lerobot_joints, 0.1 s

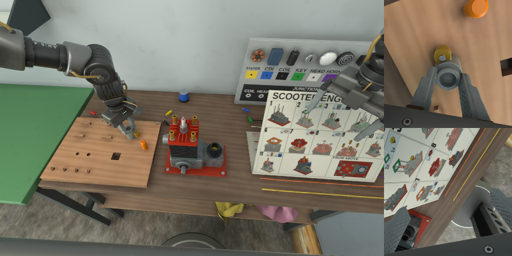R joints 140 46 -131 125 -70 25 -150, 428 -341 266, 0 0 -100, -76 -65 0, 110. L joints 103 29 -130 97 -56 8 -146, 540 274 53, 0 0 -100, -85 53 0, 31. Torso joints 743. Base. Camera 125 3 607, 61 3 -79, 5 -100 0
{"right_j1.pos": 139.7, "right_j2.pos": 45.7, "right_j3.pos": -131.4, "right_j4.pos": 124.6, "right_j5.pos": -69.6, "right_j6.pos": 25.3, "right_j7.pos": -149.7, "right_grip.pos": 100, "left_j1.pos": 103.2, "left_j2.pos": 29.3, "left_j3.pos": -129.8, "left_j4.pos": 96.7, "left_j5.pos": -55.8, "left_j6.pos": 7.8, "left_j7.pos": -146.1, "left_grip.pos": 28, "t1.pos": 742.7, "forward.pos": 0.0, "left.pos": 0.0, "turn_left.pos": 0.0}

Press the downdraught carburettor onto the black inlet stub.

{"right_j1.pos": 139.7, "right_j2.pos": 45.7, "right_j3.pos": -131.4, "right_j4.pos": 124.6, "right_j5.pos": -69.6, "right_j6.pos": 25.3, "right_j7.pos": -149.7, "right_grip.pos": 100, "left_j1.pos": 103.2, "left_j2.pos": 29.3, "left_j3.pos": -129.8, "left_j4.pos": 96.6, "left_j5.pos": -55.8, "left_j6.pos": 7.8, "left_j7.pos": -146.1, "left_grip.pos": 17, "t1.pos": 742.7, "forward.pos": 0.0, "left.pos": 0.0, "turn_left.pos": 0.0}
